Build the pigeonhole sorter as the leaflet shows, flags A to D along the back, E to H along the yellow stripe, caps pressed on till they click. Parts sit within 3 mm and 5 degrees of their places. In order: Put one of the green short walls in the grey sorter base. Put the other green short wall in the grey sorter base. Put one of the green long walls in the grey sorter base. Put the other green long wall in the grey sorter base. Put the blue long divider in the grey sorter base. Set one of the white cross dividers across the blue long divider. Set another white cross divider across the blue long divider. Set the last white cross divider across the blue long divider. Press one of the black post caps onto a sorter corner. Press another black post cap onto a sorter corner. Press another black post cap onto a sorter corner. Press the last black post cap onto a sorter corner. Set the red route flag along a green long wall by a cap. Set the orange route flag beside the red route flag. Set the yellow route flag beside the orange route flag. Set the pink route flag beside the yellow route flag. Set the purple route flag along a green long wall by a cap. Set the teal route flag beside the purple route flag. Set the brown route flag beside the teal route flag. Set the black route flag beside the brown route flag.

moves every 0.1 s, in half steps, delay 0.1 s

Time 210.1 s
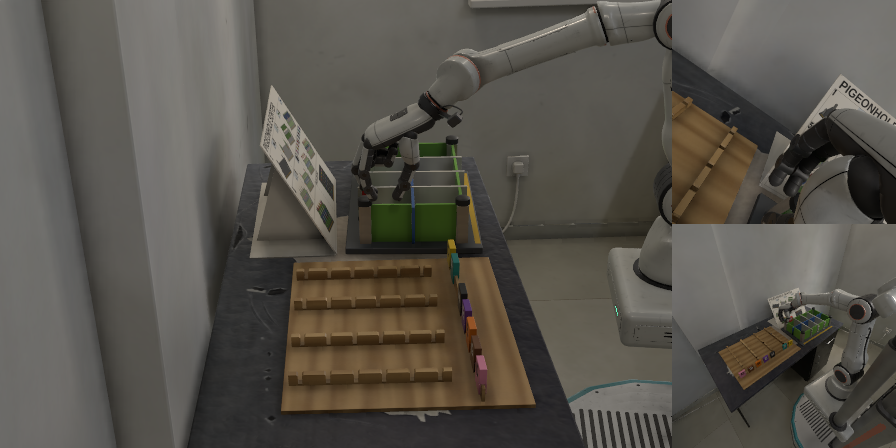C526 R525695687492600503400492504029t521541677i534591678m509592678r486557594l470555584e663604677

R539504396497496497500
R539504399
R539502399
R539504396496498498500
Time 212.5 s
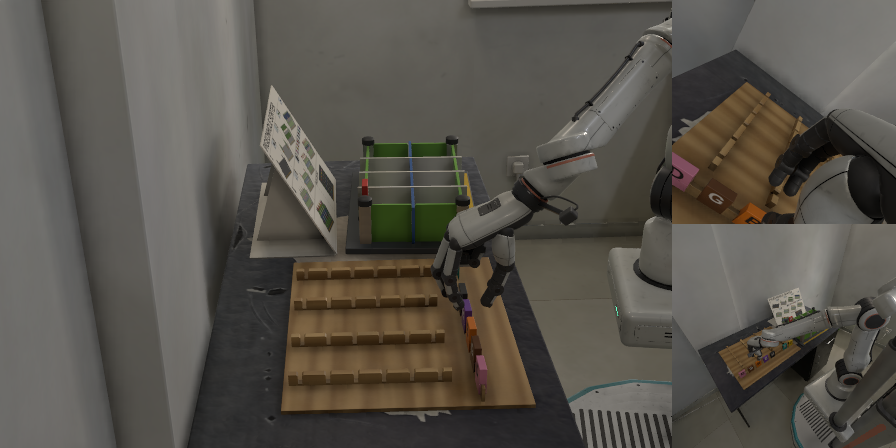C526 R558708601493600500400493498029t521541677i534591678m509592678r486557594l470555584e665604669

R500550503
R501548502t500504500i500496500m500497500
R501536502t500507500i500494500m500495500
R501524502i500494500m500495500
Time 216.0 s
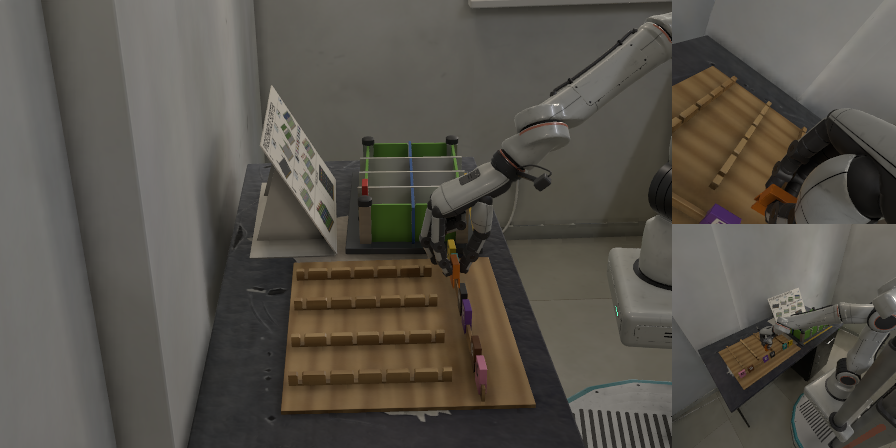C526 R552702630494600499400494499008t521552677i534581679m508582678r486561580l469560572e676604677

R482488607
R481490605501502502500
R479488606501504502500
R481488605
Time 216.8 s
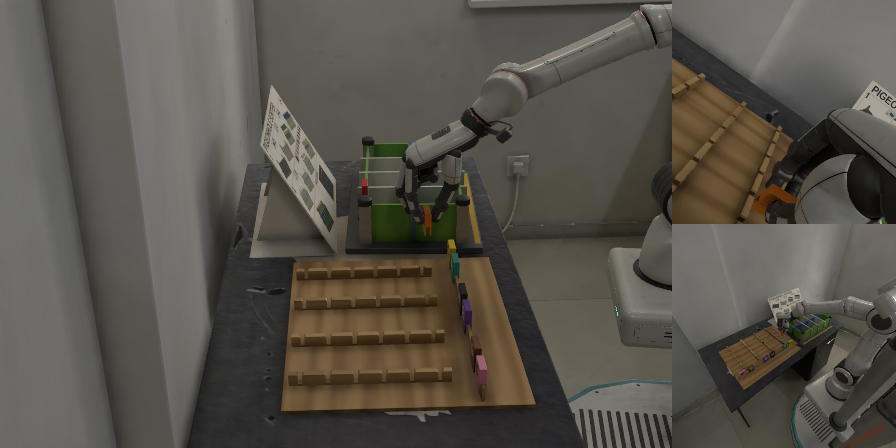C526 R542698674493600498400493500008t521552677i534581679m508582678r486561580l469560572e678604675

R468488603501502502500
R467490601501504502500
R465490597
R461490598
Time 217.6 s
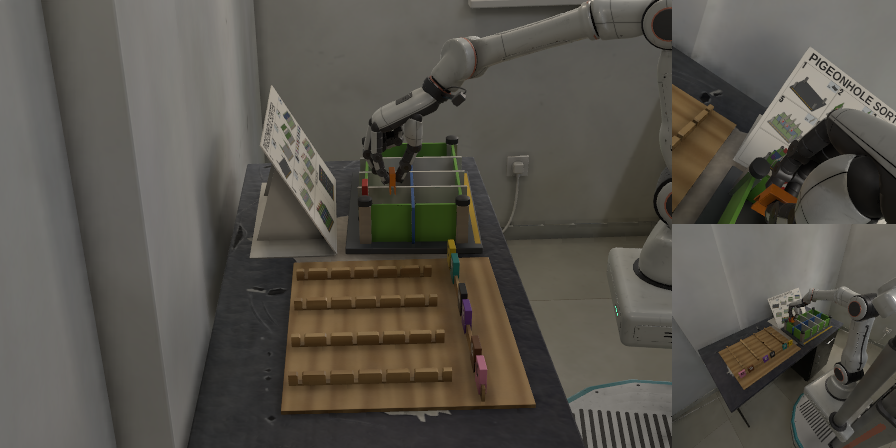C526 R526694717493600498400493502008t521552677i534580679m508582678r486561580l469560572e655606684

R456492589
R461500580
R467506569
R479514545
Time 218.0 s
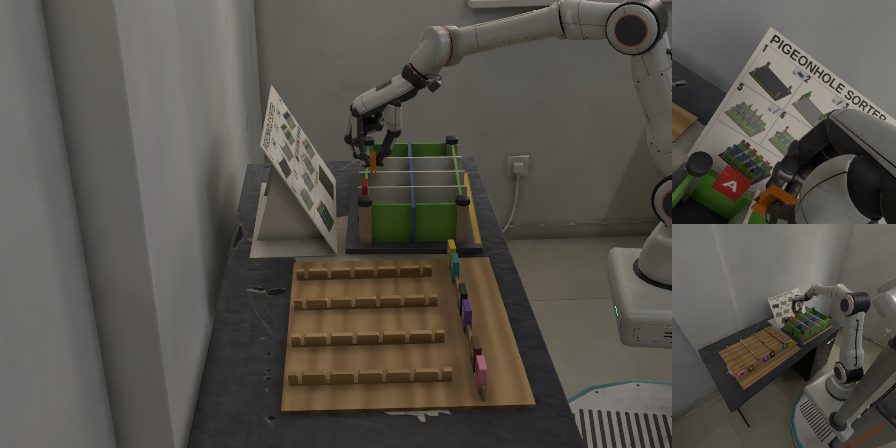C526 R516693736493600498400493504008t520551677i534580678m508582678r486561580l469560572e642611693

R489516523501502504500
R497510505
hold
R502498499
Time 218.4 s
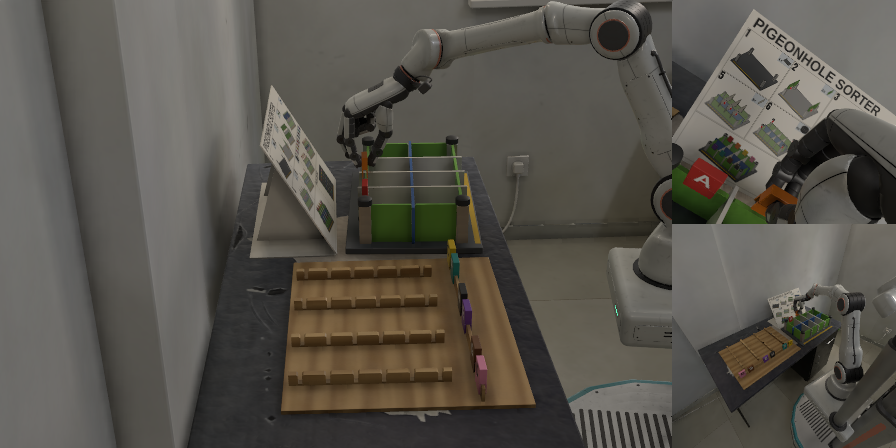C526 R512696743492600498400492504008t520551677i534580678m508582678r486561580l469560572e638613697

hold
hold
hold
R503498497
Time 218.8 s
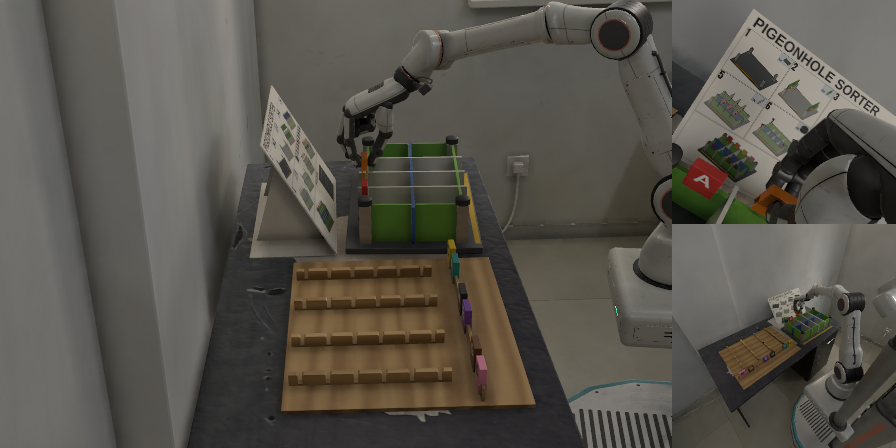C526 R512696743491600499400491505008t520551677i534580678m508582678r486561580l469560572e638613697

R505498496
hold
R502498499
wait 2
R503504497503502500500
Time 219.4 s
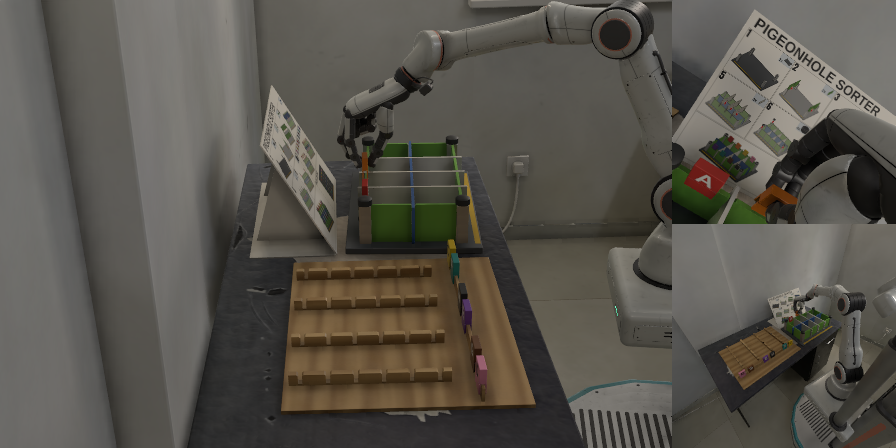C526 R512696742491600499400491505008t520551677i534580678m508582678r486561580l469560572e638613696

R503512497506504500500
R503520497504504499500
R503524497
R502526499
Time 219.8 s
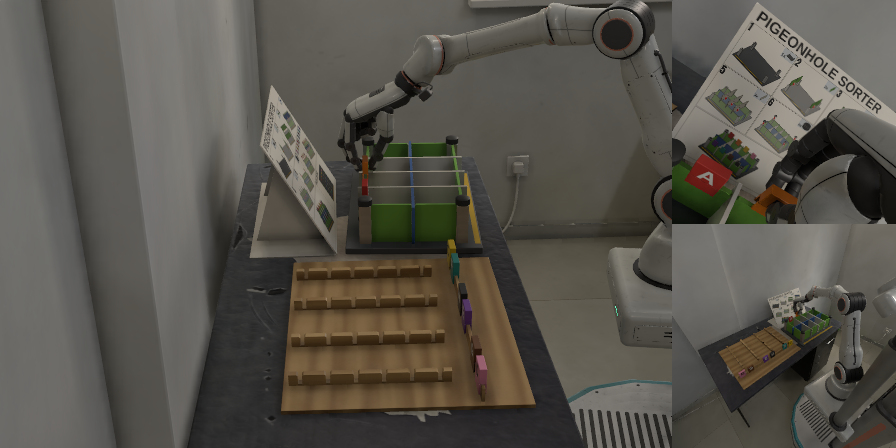C526 R513699742492600501401492507008t520551677i534580678m508582678r486561580l469560572e639613696

R503522500
R503514500
hold
hold
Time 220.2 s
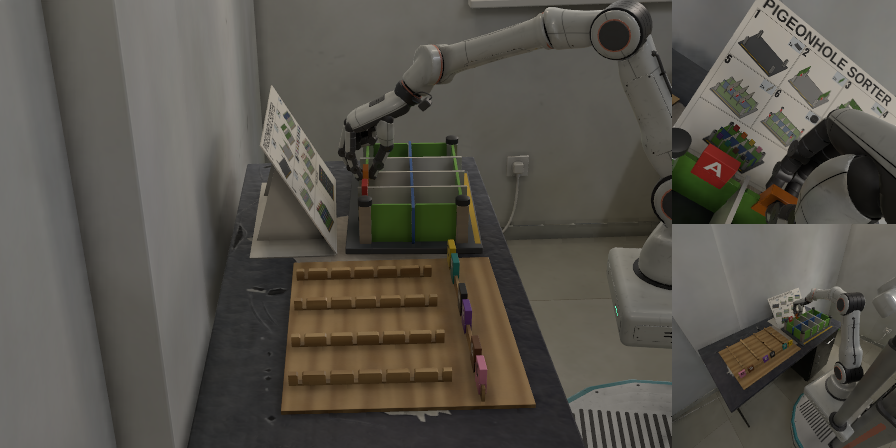C526 R513704742492600501401492507008t520551677i534580678m508582678r486561580l469560572e638613696

Rt502510497i499495498m500496498
Rt501504499i500498499m500498499
Rt500499500i500501500m500501500
Rt500499500i500501500m500501500
Rt500498500i500502500m500502500
Rt500498500i500502500m500503500
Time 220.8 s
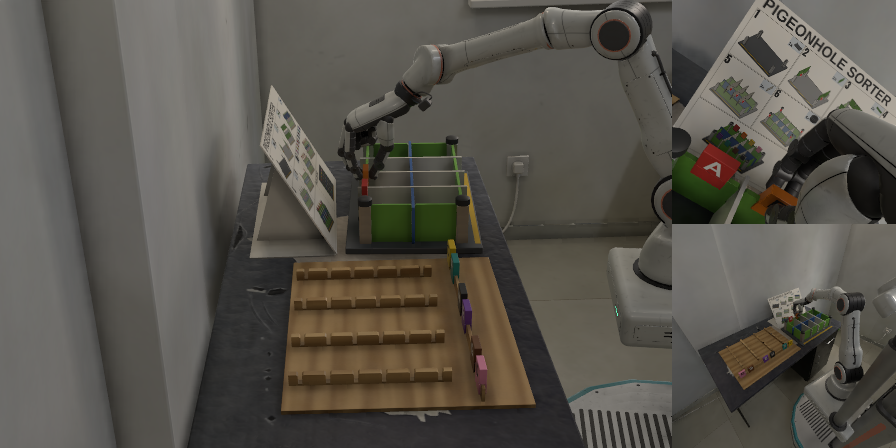C526 R513704742492600501401492507011t520549677i534581678m509583678r486561580l469560572e638613696

Rt500495500i500507500m500506500r500499502l500499502
Rt501493500i500509500m500508500r500498506l500500504
Rm500505500r500498505l500498505
Rr500498509l501497508
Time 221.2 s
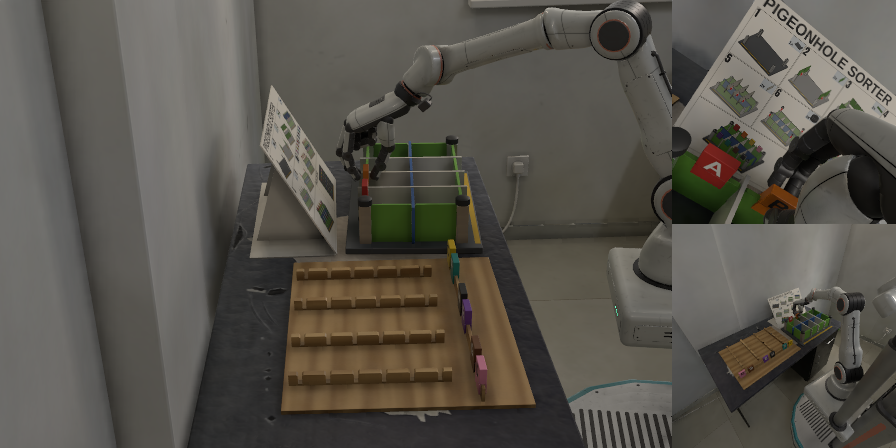C526 R513704742492600501401492507023t520544677i534588678m509589678r486559583l468559574e638613696

hold
Rr500499506l501498504
Rl501500502
Rr500500502l501500502
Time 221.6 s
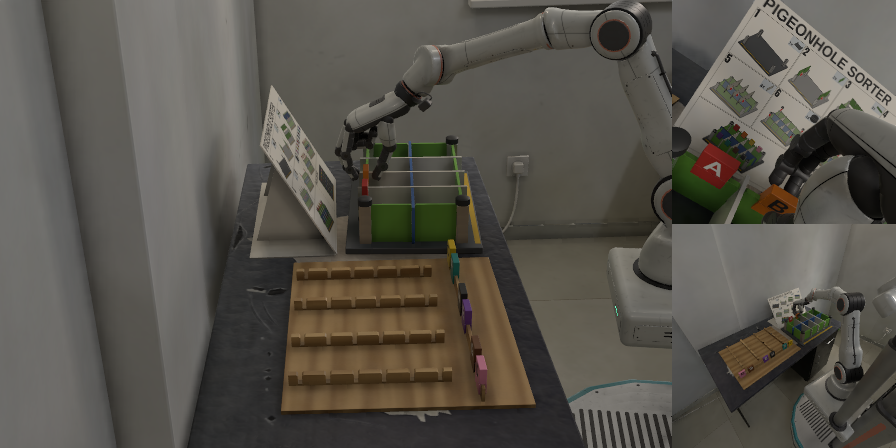C526 R513704742492600501401492507029t521542677i534591678m509591678r486557593l469556583e638613696

R502496499
R502478499
R503458497
R511438485
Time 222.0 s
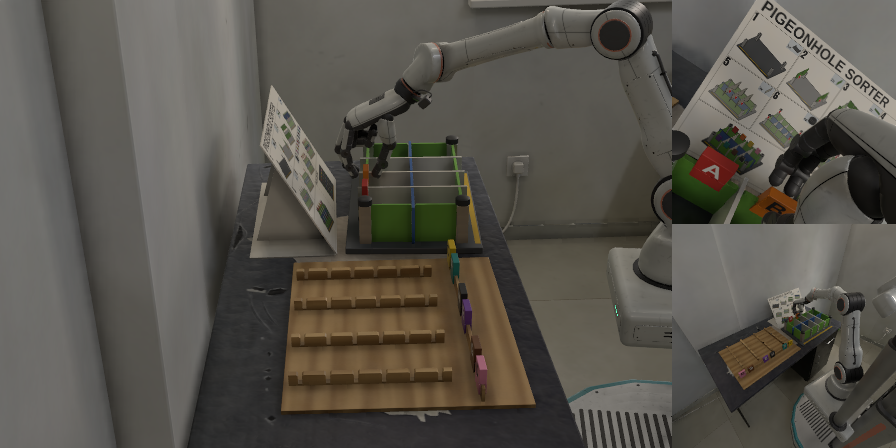C526 R513700742492600501401492507029t521541677i534591678m509591678r486557594l470556584e639613695

R523432466500498500500
R541446440
R555472423499496498500
R560490410
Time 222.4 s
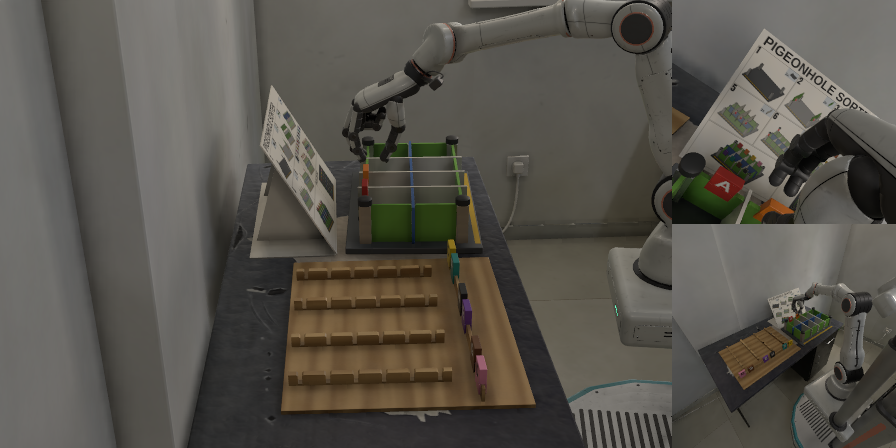C526 R519690733491600501401491506029t521541677i534591678m509591678r486557594l470556584e646609690

R562496410500496497500
R563498408499494496500
R562500410
R561500412497496497500
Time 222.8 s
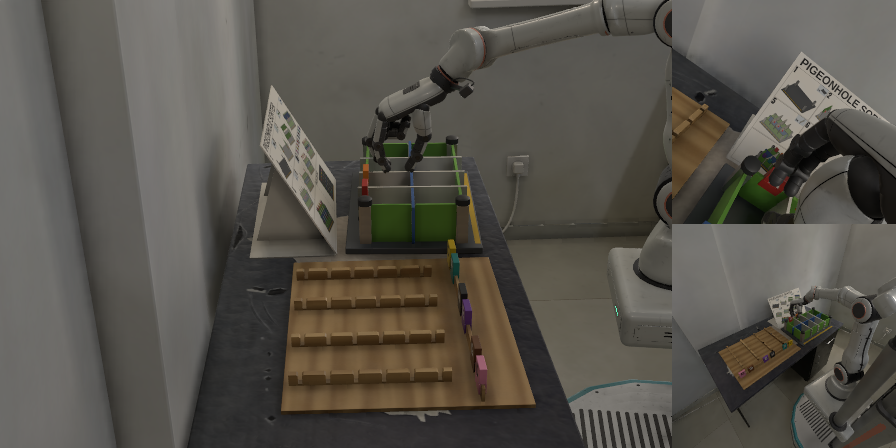C526 R532688714492600501400492503029t521541677i534591678m509591678r486557594l470556584e662604681

R562500410497494497500
R561500409
R561504409497496497500
R559516413497496497500
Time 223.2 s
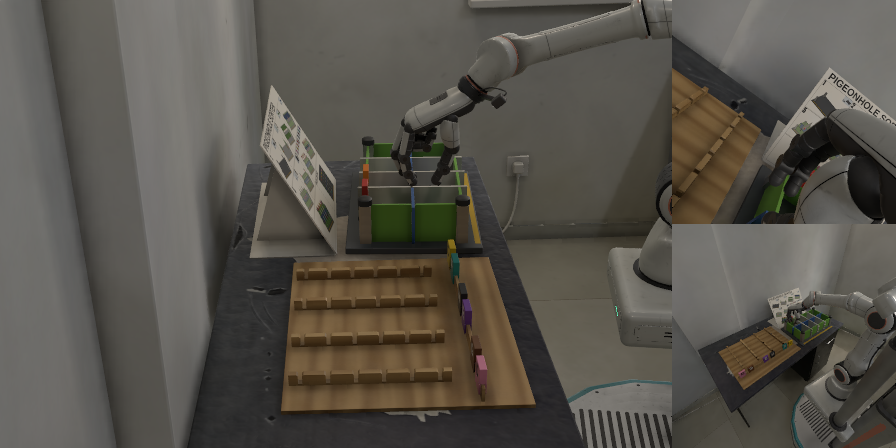C526 R545689695492600501400492501029t521541677i534591678m509591678r486557594l470556584e678604674

R553532424497496497500
R541552440499496496500
R525560462
R513554481
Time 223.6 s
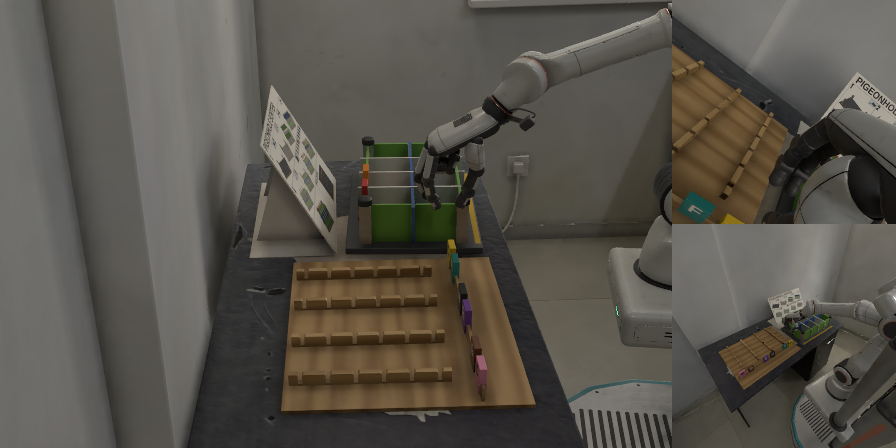C526 R555697680493600501400493498029t521541677i534591678m509591678r486557594l470556584e690605673

R505538493497498500500
R502520499
R501506502
hold
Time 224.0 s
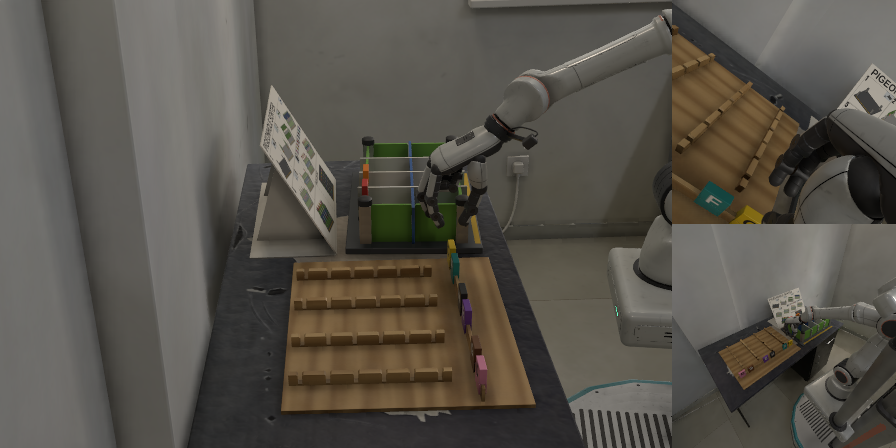C526 R556704679494600500400494497029t521541677i534591678m509591678r486557594l470556584e689605674

hold
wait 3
R500500503
hold
hold
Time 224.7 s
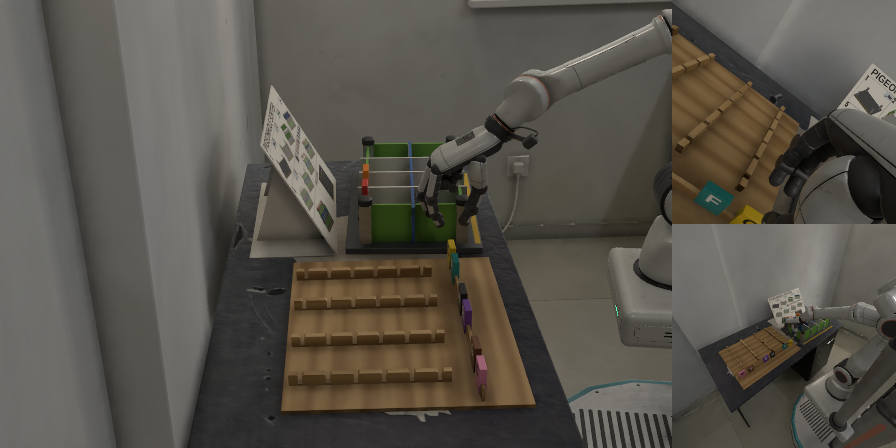C526 R556704679494600500400494497029t521541677i534591678m509591678r486557594l470556584e689605674

hold
R502514499
R502530499
R503544500
R501548502
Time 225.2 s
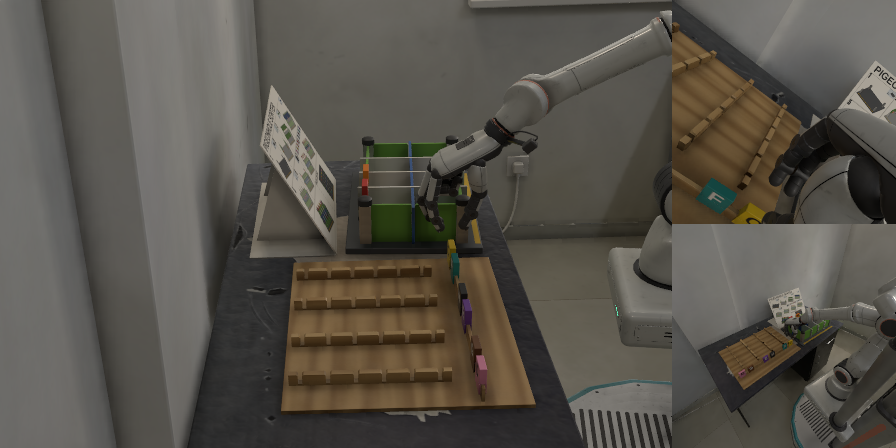C526 R556707679494600500400494497029t521541677i534591678m509591678r486557594l470556584e687605674

R501552502
R501548502t500503500i500497500m500498500
R503536500t500506500i500495500m500495500
R503524500i500494500
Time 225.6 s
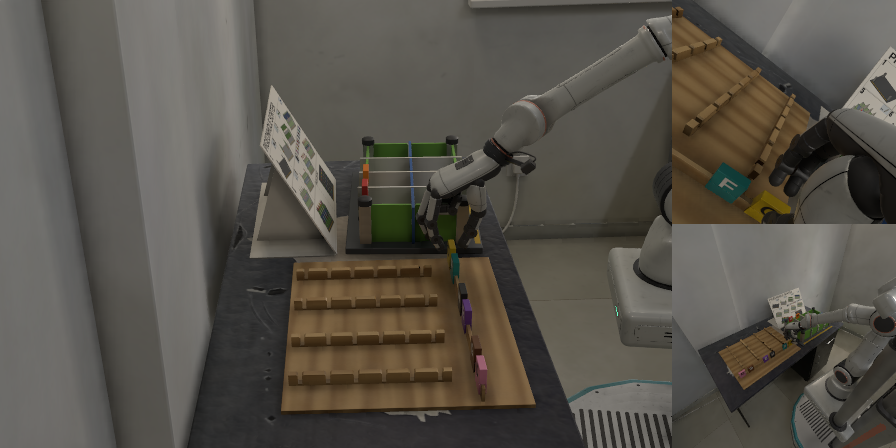C526 R556719679494600500400494497026t521543677i534590678m509590678r486557594l470556584e680604675

R501510502500500500500t500505500i500494500m500495500
Rt500505500i500494500m500495500
Rt500505500i500494500m500495500
R500496500t500505500i500494500m500495500
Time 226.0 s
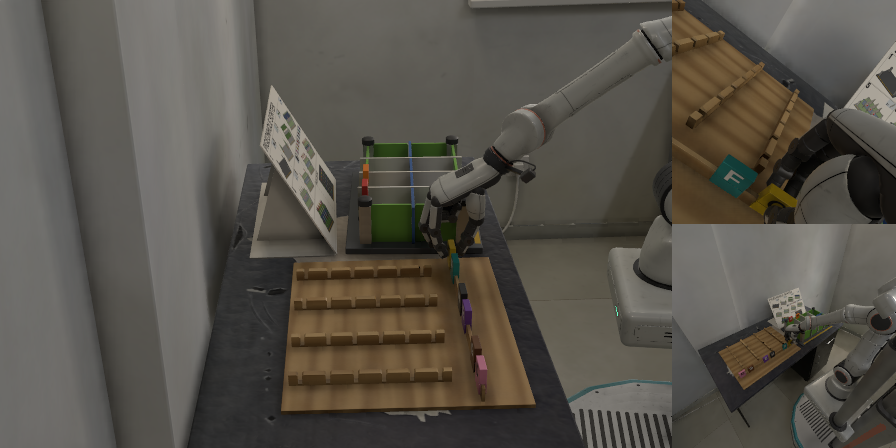C526 R557721679494600500400494497012t521550677i534582678m509583678r486557594l470556584e680604675

R500486500t500500499i500499500m500499500
R500472500t501506498i499497499m500499499r500500499
R501460502t501512497i498495498m500497498r500500496l500500497
R501454502t502515496i498493497m500495497l501500496
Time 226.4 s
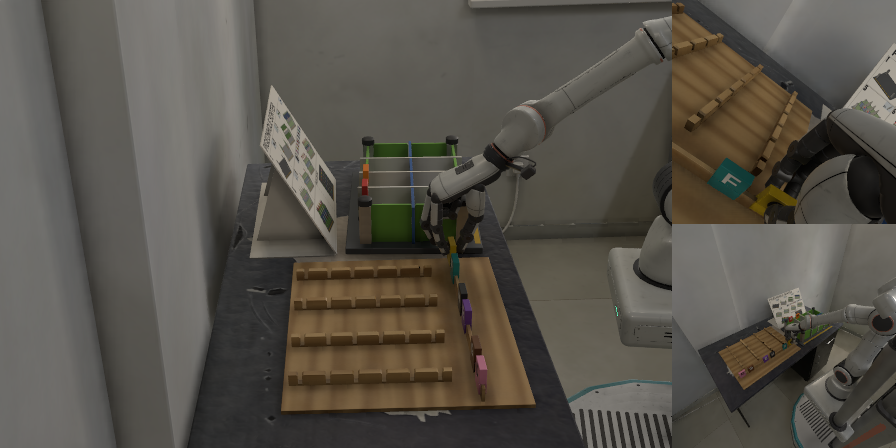C526 R556719679494600500400494497010t521550677i534581679m509582678r486557594l470556584e681604675

R500458500r500500496l501501496
R500468500i499492498m500494498r500500496l501501496
R500482500i499492498r500500496
Rr500501496l500501497
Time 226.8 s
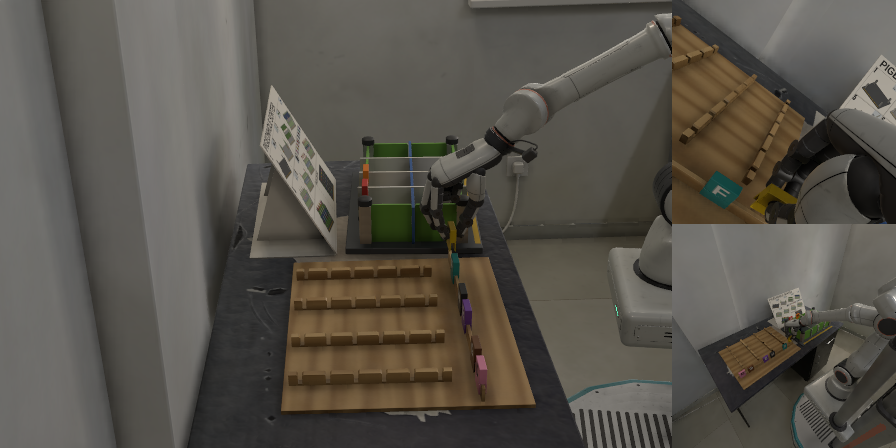C526 R556710679494600500400494497008t521552677i534581679m509582678r486557588l470557579e686604674

Rr500501496l500501497
hold
R501496502r499501496l500501497
R500480503
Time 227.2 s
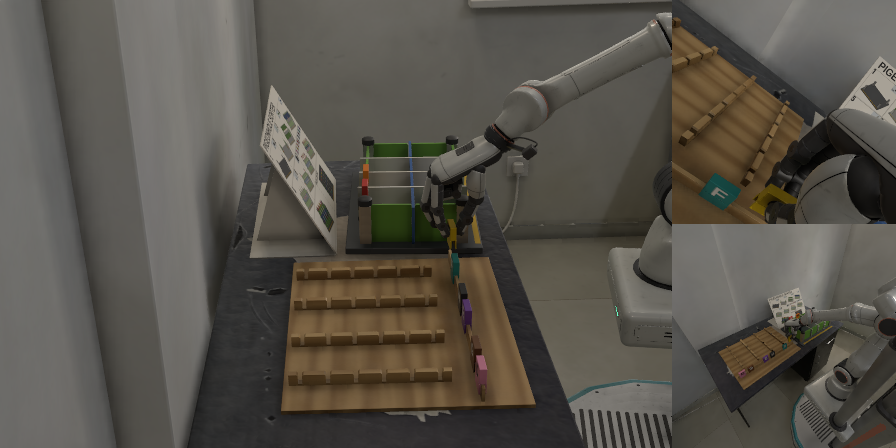C526 R556709679494600500400494497008t521551677i534580679m509582678r486558583l470558575e686604674

R497460508
R488442526r500502499l500501499
R479438545500502500500
R467450569
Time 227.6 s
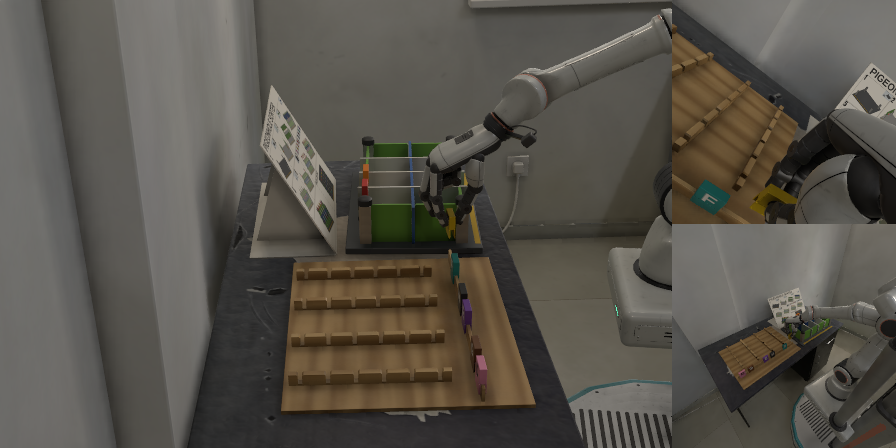C526 R555702681494600500400494497008t521551677i534580679m509582678r486559580l469559573e688605673

R459468587500502500500r499502499
R456484595500504500500
R454492596
R454496596501504502500
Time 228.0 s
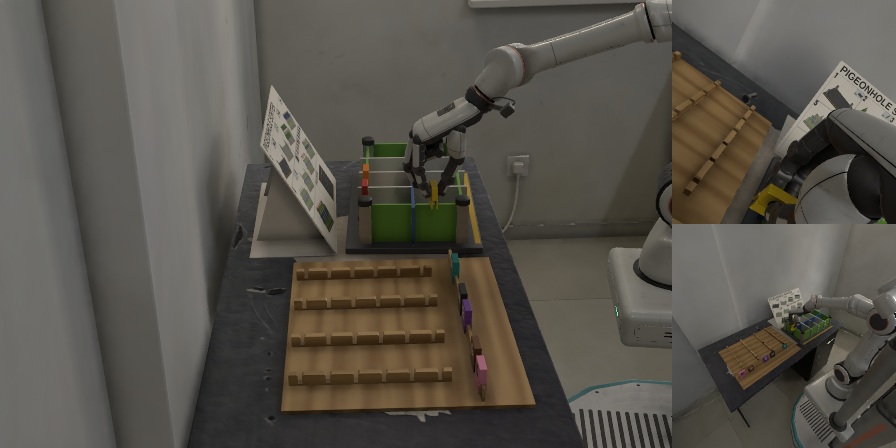C526 R547694698494600499400494499008t521551677i534580679m509582678r485561580l469560573e678604674

R456496595
R454494596501504502500
R456494595500504503500
R456494595500504503500
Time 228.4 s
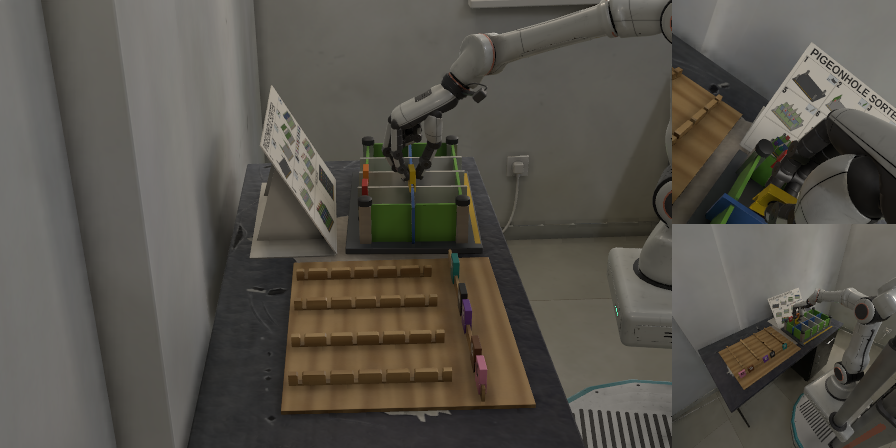C526 R536693719494600499400494501008t521551677i534580679m509582678r485561579l469560572e663604681

R456494595501504502500
R456494595501504502500
R456494595503504503500
R454496593503504503500
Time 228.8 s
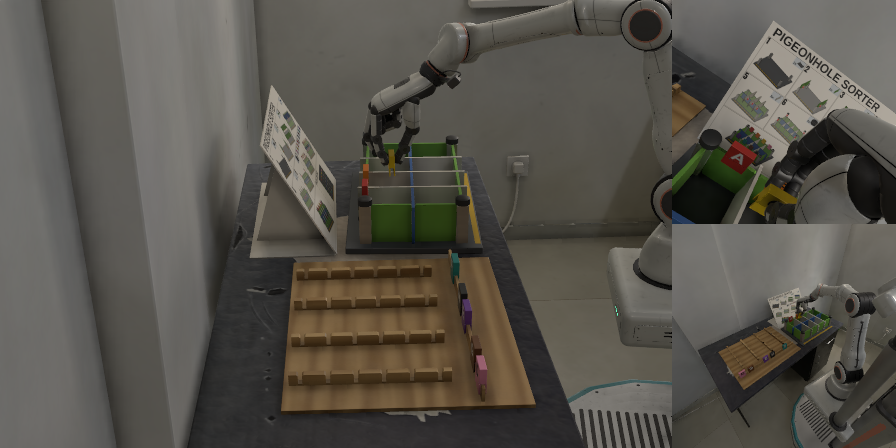C526 R525692742494600498400494504008t521551677i534580679m509582678r485561579l469560572e646610694

R456496592501504504500
R462502581500504503500
R469510565
R477516544503504503500
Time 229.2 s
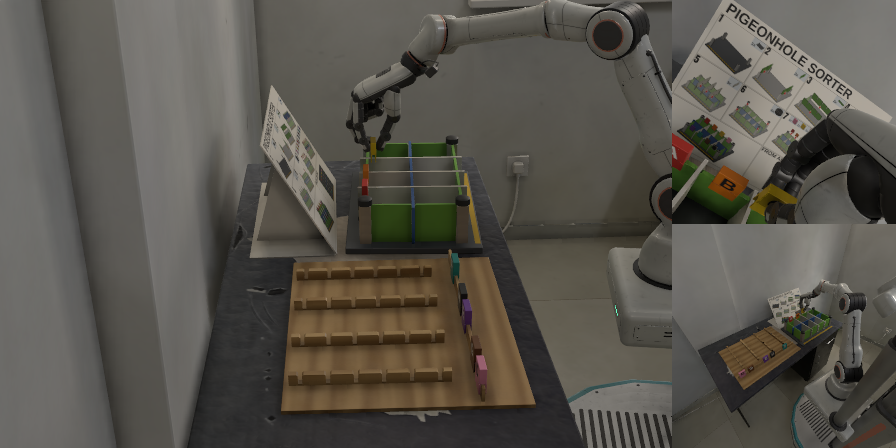C526 R517692759493600497400493506008t521551677i534580679m509582678r485561579l469560572e637616703

R489518523
R498510507
R500502500501500502500
hold
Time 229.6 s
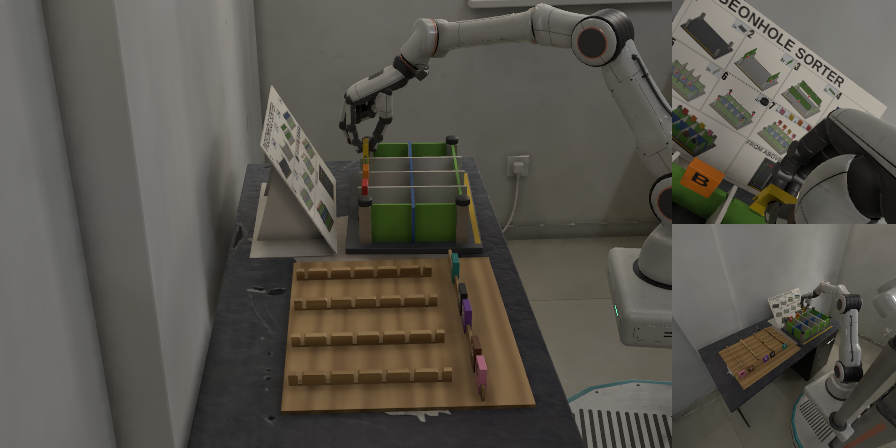C526 R513696766493600498401493507008t521551677i534580679m509582678r485561580l469560572e632620708

R502498499
hold
hold
R503496497
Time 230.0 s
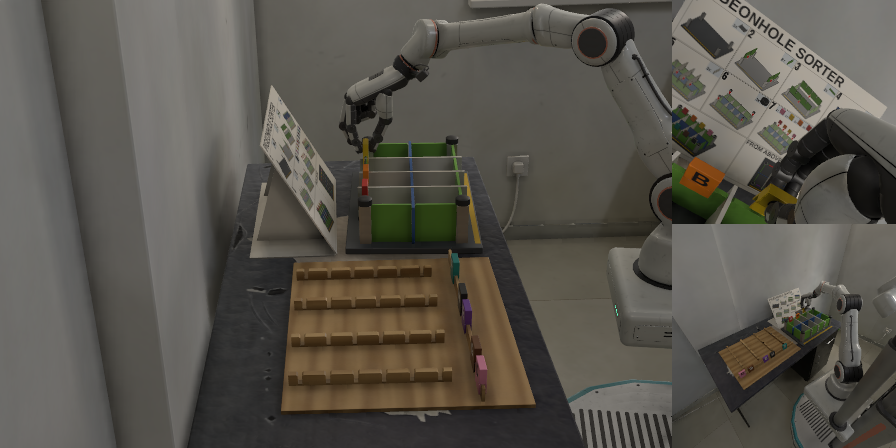C526 R513696766492600498401492507008t521551677i534580679m509582678r485561579l469560572e633620708

hold
hold
hold
R503506497
R505516496501502502500
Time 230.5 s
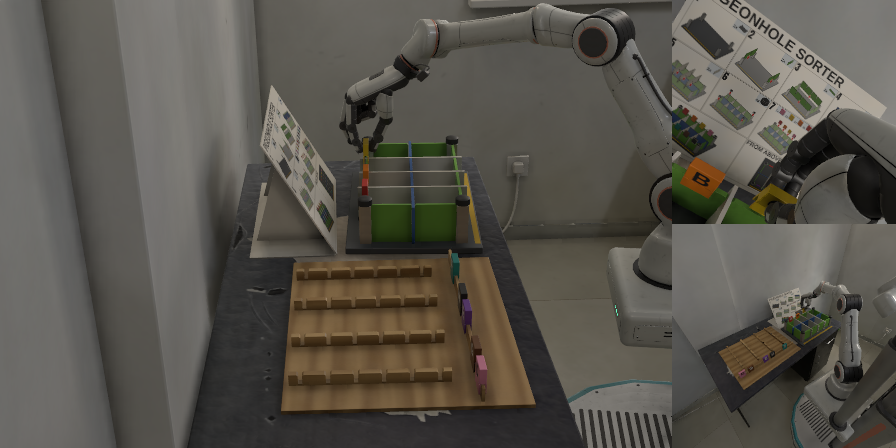C526 R513696765492600498401492507008t521551677i534580679m509582678r485561579l469560572e633620707

R505522496
R503522497i498492497m499493497
R502524499
R502522499
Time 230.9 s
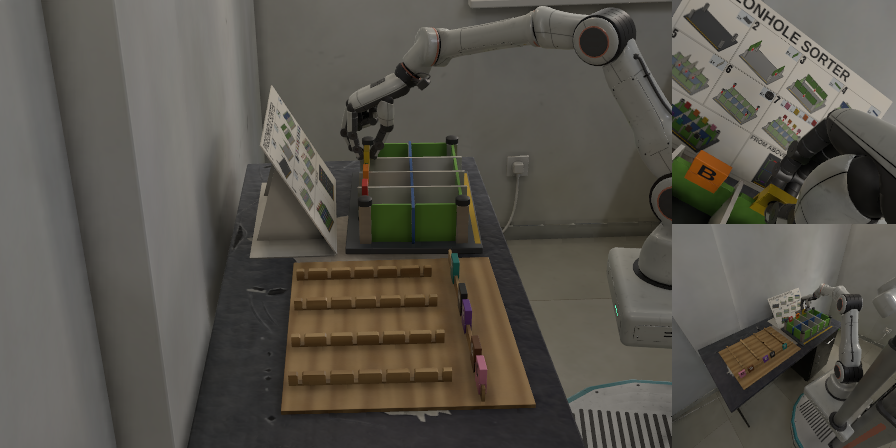C526 R514701765492600499401492508008t521551677i534580679m509581678r485561579l469560572e633619707

R502510499
hold
hold
Rt502510497i499494498m500495498
R502498499t501503499i500498499m500498499
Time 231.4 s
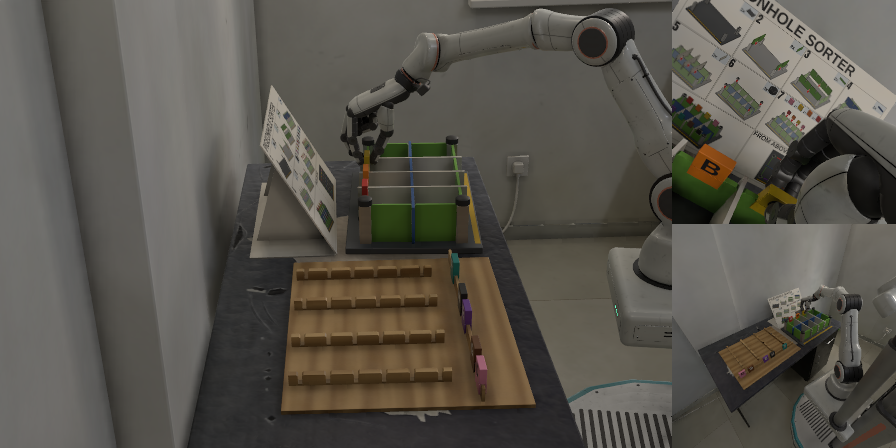C526 R514703765492600499401492508008t521551677i534580679m509581678r485561579l469560572e633620707

Rt500499500i500501500m500501500
Rt500499500i500502500m500502500
Rt500499500i500502500m500502500
Rt500498500i500502500m500502500
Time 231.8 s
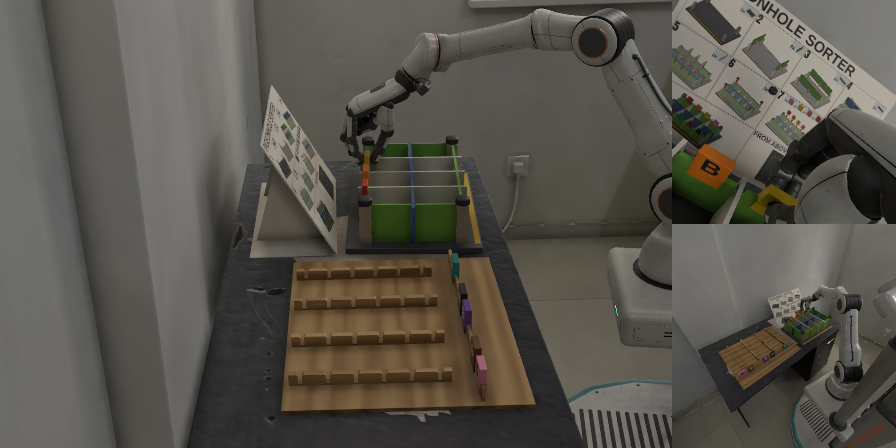C526 R514703765492600499401492508012t521549677i534581679m509583678r485561579l469560572e633620707

Rt500495500i500507500m500505500r500499502l500499502
Rt500492500i499510500m500508500r500500505l500500504
Rt500494500i500507500r500497508l501498505
Rr500499504l502497508
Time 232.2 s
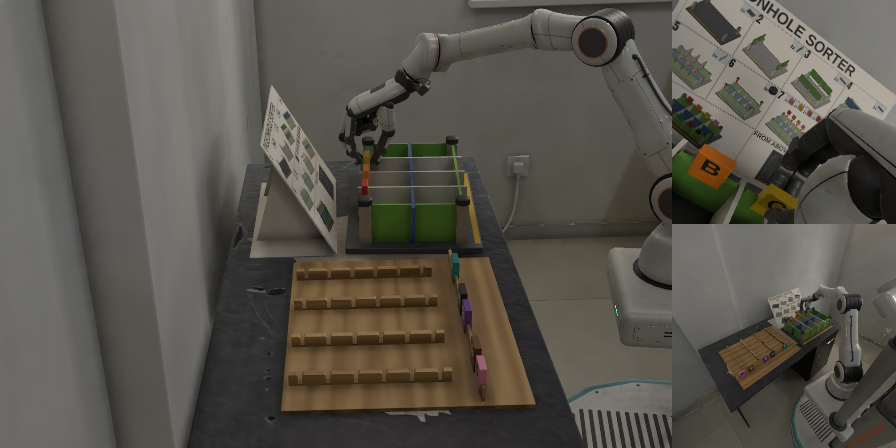C526 R514703765492600499401492508026t521543677i534590678m509590678r485560583l468559576e633620707

Rr501496506l501497505
Rr501497505l501498504
Rl500500503
Rr500500502l501500502
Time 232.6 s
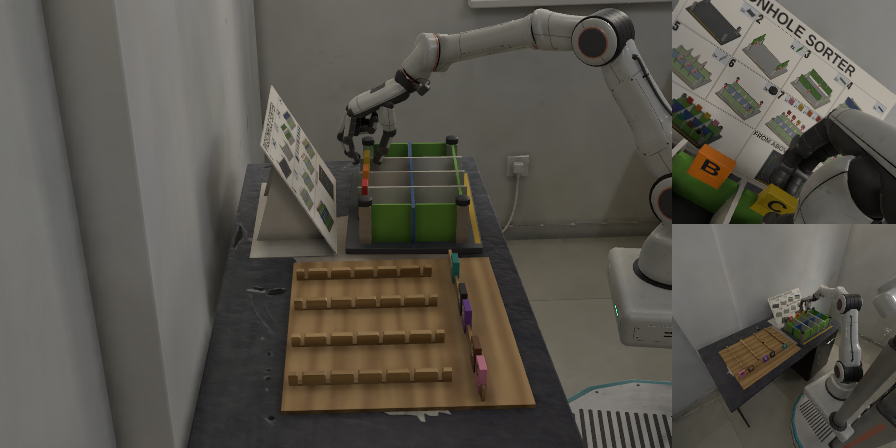C526 R514703765492600499401492508029t521541677i534591679m509592678r486556590l469556582e633620707

R502496499r499501502
R502478499l500500501
R503458495l500500501
R508450466
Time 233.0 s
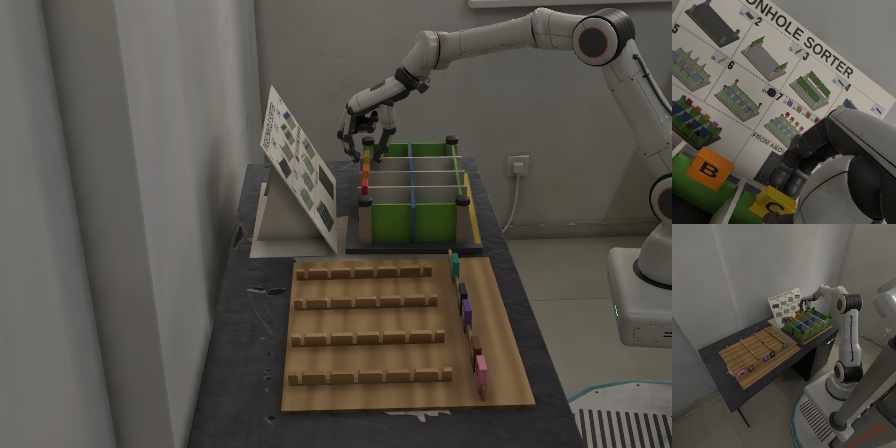C526 R513701765492600499401492508029t521541677i534591679m509592678r486557593l470556585e633620707

R514458434500498500500
R520474408
R525488395
R525498390500498497500
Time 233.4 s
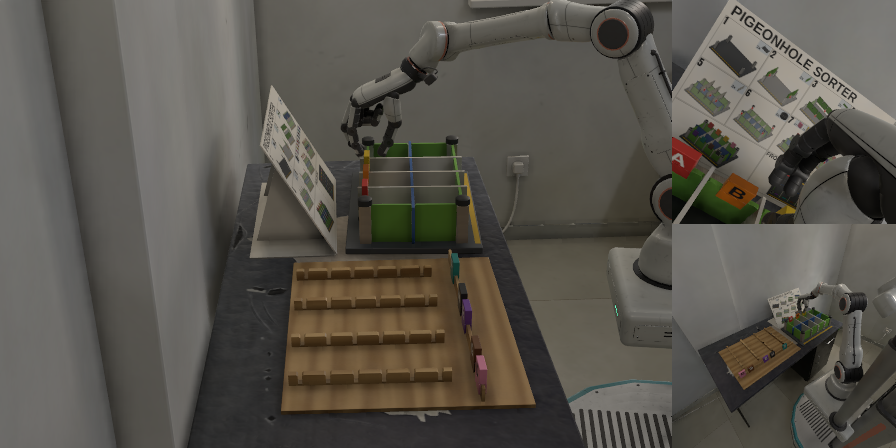C526 R517693750491600499401491507029t521541677i534591679m509592678r486557593l470556585e639614699

R525500390
R525500390499498498500
R525498390
R524498391499496498500
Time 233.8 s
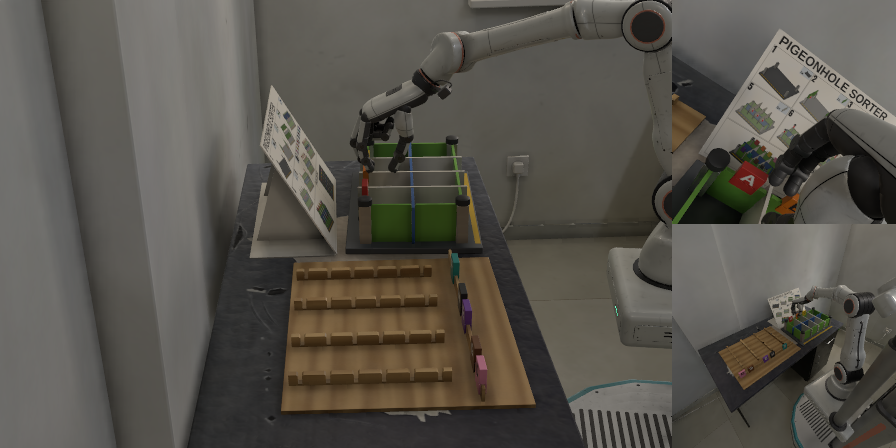C526 R523694723492600500401492506029t521541677i534591679m509592678r486557593l470556585e653606685

R525500392
R525500392
R527498391499498498500
R525498390
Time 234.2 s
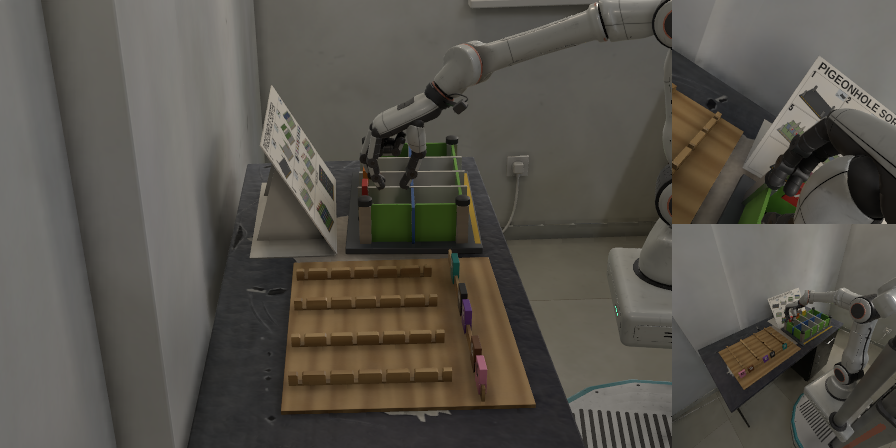C526 R529694700492600500400492505029t521541677i534591679m509592678r486557593l470556585e663604678

R525498392500498500500
R525500390499496498500
R525500392
R524500391
